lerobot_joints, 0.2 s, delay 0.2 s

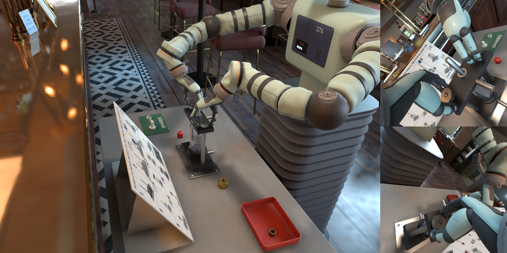R joints 71 34 -64 68 141 -96 -52, 481 -63 213, 0 -1 -100, -54 84 -1, 37, tips 14 15 105, 20 64 106, 6 64 105. L joints 67 43 -70 109 67 -87 94, 479 60 212, -1 1 -100, -97 26 1, 36, tips 14 -15 105, 21 -64 106, 5 -63 106. Torso joints 351. Base. Camera 783 818 750, -26 -78 -56, -95 31 1
{"right_j1.pos": 71.2, "right_j2.pos": 34.1, "right_j3.pos": -64.2, "right_j4.pos": 68.3, "right_j5.pos": 141.0, "right_j6.pos": -96.2, "right_j7.pos": -51.6, "right_grip.pos": 46, "right_thumb_x.pos": 14.0, "right_thumb_y.pos": 14.6, "right_thumb_z.pos": 104.6, "right_index_x.pos": 19.6, "right_index_y.pos": 64.4, "right_index_z.pos": 106.0, "right_middle_x.pos": 5.6, "right_middle_y.pos": 63.6, "right_middle_z.pos": 105.3, "left_j1.pos": 67.3, "left_j2.pos": 43.1, "left_j3.pos": -70.2, "left_j4.pos": 109.4, "left_j5.pos": 66.6, "left_j6.pos": -86.9, "left_j7.pos": 94.4, "left_grip.pos": 44, "left_thumb_x.pos": 13.7, "left_thumb_y.pos": -15.3, "left_thumb_z.pos": 104.7, "left_index_x.pos": 20.5, "left_index_y.pos": -63.8, "left_index_z.pos": 105.5, "left_middle_x.pos": 4.7, "left_middle_y.pos": -63.3, "left_middle_z.pos": 105.7, "t1.pos": 351.3, "forward.pos": 0.0, "left.pos": 0.0, "turn_left.pos": 0.0}

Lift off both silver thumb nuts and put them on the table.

{"right_j1.pos": 67.6, "right_j2.pos": 47.8, "right_j3.pos": -68.5, "right_j4.pos": 94.3, "right_j5.pos": 106.1, "right_j6.pos": -57.8, "right_j7.pos": -4.7, "right_grip.pos": 48, "right_thumb_x.pos": 12.8, "right_thumb_y.pos": 14.1, "right_thumb_z.pos": 104.6, "right_index_x.pos": 19.8, "right_index_y.pos": 64.8, "right_index_z.pos": 105.0, "right_middle_x.pos": 5.6, "right_middle_y.pos": 64.3, "right_middle_z.pos": 105.3, "left_j1.pos": 66.7, "left_j2.pos": 48.4, "left_j3.pos": -68.4, "left_j4.pos": 99.2, "left_j5.pos": 93.1, "left_j6.pos": -56.9, "left_j7.pos": 15.0, "left_grip.pos": 47, "left_thumb_x.pos": 13.4, "left_thumb_y.pos": -14.2, "left_thumb_z.pos": 104.6, "left_index_x.pos": 20.5, "left_index_y.pos": -64.5, "left_index_z.pos": 105.5, "left_middle_x.pos": 5.7, "left_middle_y.pos": -65.0, "left_middle_z.pos": 105.7, "t1.pos": 351.3, "forward.pos": 0.0, "left.pos": 0.2, "turn_left.pos": 0.0}
